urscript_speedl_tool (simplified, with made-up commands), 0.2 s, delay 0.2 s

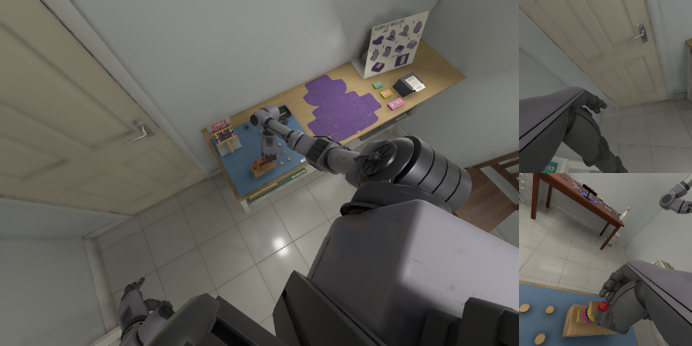R 62 878 392, -1 100 0, 7 0 -100, 24, tips 15 28 124, 22 66 125, 5 66 125, -11 40 66, -27 38 60. L -346 696 -182, 0 100 0, 86 0 -51, 96, tips 15 12 123, 26 -105 124, 5 -106 125, -16 -106 122, -40 -102 103. Base. Camera 1861, 0 95 32, 100 0 0

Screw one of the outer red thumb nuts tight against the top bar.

right: speedl(in_tool([0.002, 0.001, -0.002, -0.02, 0.03, -0.78]), a=5)
right: rq_move(192)
right: set_thumb([0.000, 0.000, 0.000])
right: set_index([0.000, 0.000, 0.000])
right: set_middle([0.000, 0.000, 0.000])
right: set_ring([0.000, 0.000, 0.000])
right: set_little([0.000, 0.000, 0.000])
left: speedl(in_tool([0.000, 0.000, 0.000, 0.00, 0.00, 0.00]), a=5)
left: rq_move(0)
left: set_thumb([0.000, 0.000, 0.000])
left: set_index([0.000, 0.000, 0.000])
left: set_middle([0.000, 0.000, 0.000])
left: set_ring([0.000, 0.000, 0.000])
left: set_little([0.000, 0.000, 0.000])
set_base([0.000, 0.000, 0.00])
